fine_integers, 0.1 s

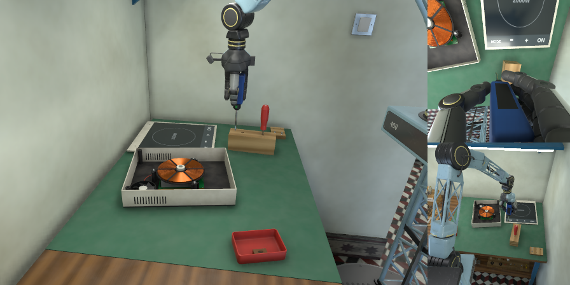R 619 -319 241, -4 -9 -100, -12 -99 9, 36, tips 0 -27 175, 30 14 173, 0 32 178, -30 31 178. Base. Camera 685 741 557, 0 -90 -43, -100 -2 4
61932,-31900,24108,30479,-1855,-473,3574,0,-2656,17491,3034,1368,17348,0,3248,17838,-3034,3086,17841,0,0,0

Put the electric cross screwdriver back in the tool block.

59841,-36334,22917,30435,-1867,-490,2059,0,-12,16393,3034,1255,17334,0,1278,17308,-3034,1225,17312,2,-2,1
